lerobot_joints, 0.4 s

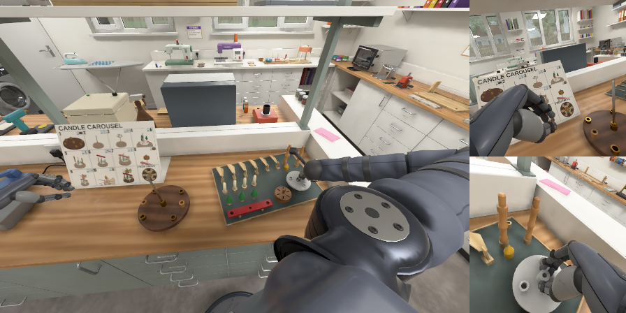R joints 83 114 -123 122 23 -63 139, 265 -600 59, 29 -2 -96, -8 -100 0, 13, tips 14 33 125, 25 62 126, 6 60 125, -10 40 61, -21 40 55. L joints 64 32 -53 52 122 -61 -41, 685 152 212, -9 -62 -78, -69 60 -40, 5, tips 15 -37 125, 21 -57 126, 4 -57 126, -12 -57 122, -28 -60 109. Torso joints 779. Base. Head -41 43. Camera 113 -55 636, 55 -48 -68, -66 -75 0
{"right_j1.pos": 83.1, "right_j2.pos": 113.6, "right_j3.pos": -123.2, "right_j4.pos": 122.0, "right_j5.pos": 22.8, "right_j6.pos": -62.7, "right_j7.pos": 138.9, "right_grip.pos": 14, "right_thumb_x.pos": 14.4, "right_thumb_y.pos": 32.7, "right_thumb_z.pos": 124.9, "right_index_x.pos": 25.1, "right_index_y.pos": 61.7, "right_index_z.pos": 126.3, "right_middle_x.pos": 6.4, "right_middle_y.pos": 60.0, "right_middle_z.pos": 125.3, "right_ring_x.pos": -9.9, "right_ring_y.pos": 40.1, "right_ring_z.pos": 61.0, "right_little_x.pos": -20.8, "right_little_y.pos": 39.9, "right_little_z.pos": 55.0, "left_j1.pos": 64.4, "left_j2.pos": 32.4, "left_j3.pos": -52.8, "left_j4.pos": 51.8, "left_j5.pos": 121.7, "left_j6.pos": -61.3, "left_j7.pos": -41.3, "left_grip.pos": 5, "left_thumb_x.pos": 15.0, "left_thumb_y.pos": -37.1, "left_thumb_z.pos": 124.5, "left_index_x.pos": 21.0, "left_index_y.pos": -56.6, "left_index_z.pos": 125.5, "left_middle_x.pos": 4.1, "left_middle_y.pos": -57.0, "left_middle_z.pos": 125.6, "left_ring_x.pos": -12.5, "left_ring_y.pos": -57.5, "left_ring_z.pos": 121.9, "left_little_x.pos": -27.8, "left_little_y.pos": -59.8, "left_little_z.pos": 109.3, "t1.pos": 778.9, "forward.pos": 0.0, "left.pos": 0.0, "turn_left.pos": 0.0, "pan.pos": -41.4, "tilt.pos": 43.0}

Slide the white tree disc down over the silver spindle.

{"right_j1.pos": 82.5, "right_j2.pos": 115.5, "right_j3.pos": -119.6, "right_j4.pos": 123.6, "right_j5.pos": 25.1, "right_j6.pos": -63.8, "right_j7.pos": 135.8, "right_grip.pos": 0, "right_thumb_x.pos": 17.5, "right_thumb_y.pos": 49.4, "right_thumb_z.pos": 120.0, "right_index_x.pos": 22.1, "right_index_y.pos": 51.5, "right_index_z.pos": 123.2, "right_middle_x.pos": 5.4, "right_middle_y.pos": 53.0, "right_middle_z.pos": 122.2, "right_ring_x.pos": -9.9, "right_ring_y.pos": 41.2, "right_ring_z.pos": 57.1, "right_little_x.pos": -21.0, "right_little_y.pos": 40.4, "right_little_z.pos": 52.2, "left_j1.pos": 64.4, "left_j2.pos": 32.4, "left_j3.pos": -52.8, "left_j4.pos": 51.7, "left_j5.pos": 121.7, "left_j6.pos": -61.3, "left_j7.pos": -41.3, "left_grip.pos": 5, "left_thumb_x.pos": 14.7, "left_thumb_y.pos": -36.3, "left_thumb_z.pos": 125.1, "left_index_x.pos": 21.0, "left_index_y.pos": -56.8, "left_index_z.pos": 125.6, "left_middle_x.pos": 4.1, "left_middle_y.pos": -57.1, "left_middle_z.pos": 125.6, "left_ring_x.pos": -12.5, "left_ring_y.pos": -57.4, "left_ring_z.pos": 121.9, "left_little_x.pos": -27.8, "left_little_y.pos": -59.0, "left_little_z.pos": 109.3, "t1.pos": 778.9, "forward.pos": 0.0, "left.pos": 0.0, "turn_left.pos": 0.0, "pan.pos": -41.3, "tilt.pos": 43.0}
